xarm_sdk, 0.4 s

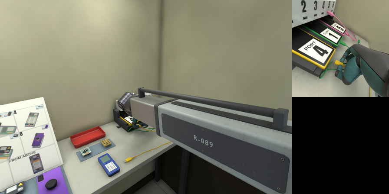R 732 36 793, 17 11 -98, 24 -97 -6, 0, tips 17 36 104, 19 59 104, 7 33 70, -8 29 64, -18 30 57. Base. Camera 54 288 1253, 86 -37 -36, -40 -92 -1
arm.set_servo_cartesian([731.7, 35.5, 793.2, -176.2, -11.0, 13.5])
arm.set_gripper_position(0)
arm.move_thumb(17.3, 35.6, 104.0)
arm.move_index(18.9, 59.5, 104.5)
arm.move_middle(6.8, 32.7, 69.9)
arm.move_ring(-7.8, 28.9, 64.1)
arm.move_little(-17.6, 30.5, 57.0)
base.move(0.0, 0.0, 0.0)

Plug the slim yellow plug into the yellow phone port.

arm.set_servo_cartesian([733.3, 35.8, 792.8, -176.3, -10.8, 13.0])
arm.move_thumb(18.3, 38.6, 103.0)
arm.move_index(19.4, 56.0, 102.5)
arm.move_middle(6.8, 32.7, 75.0)
arm.move_ring(-8.8, 29.9, 66.6)
arm.move_little(-16.5, 31.5, 61.5)
base.move(0.1, -0.1, 0.0)
